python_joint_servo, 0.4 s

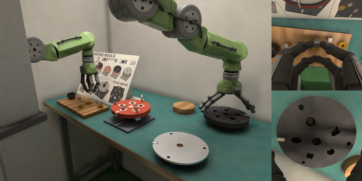R joints 28 30 30 15 154 89 8, 551 -453 57, 0 0 -100, -46 89 0, 126, tips 19 -101 127, 18 102 129, -18 102 129, -18 -101 130. L joints 1 -29 57 71 42 -122 122, 416 203 98, 0 1 -100, -16 -99 -1, 11, tips 18 13 146, 18 -13 146, -18 -6 143, -18 6 143. Torso joints 814. Base. Camera -304 -528 406, 81 50 -30, 52 -85 -2
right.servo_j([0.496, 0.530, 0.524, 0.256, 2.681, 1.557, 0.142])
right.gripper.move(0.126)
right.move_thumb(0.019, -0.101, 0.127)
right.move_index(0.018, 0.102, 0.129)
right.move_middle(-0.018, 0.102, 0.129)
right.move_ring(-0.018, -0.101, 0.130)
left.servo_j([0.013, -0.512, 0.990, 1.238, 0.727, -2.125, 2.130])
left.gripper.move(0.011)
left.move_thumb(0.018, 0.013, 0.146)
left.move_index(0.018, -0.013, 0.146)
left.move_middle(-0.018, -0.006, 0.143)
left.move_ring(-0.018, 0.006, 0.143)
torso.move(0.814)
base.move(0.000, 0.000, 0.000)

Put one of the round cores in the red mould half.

right.servo_j([0.497, 0.526, 0.527, 0.257, 2.682, 1.558, 0.140])
right.move_thumb(0.019, -0.100, 0.127)
right.move_ring(-0.018, -0.102, 0.129)
left.servo_j([-0.253, -0.413, 0.964, 1.208, 0.769, -2.184, 1.627])
left.gripper.move(0.000)
left.move_thumb(0.018, 0.003, 0.142)
left.move_index(0.018, 0.004, 0.139)
left.move_middle(-0.018, 0.002, 0.139)
left.move_ring(-0.018, -0.002, 0.140)
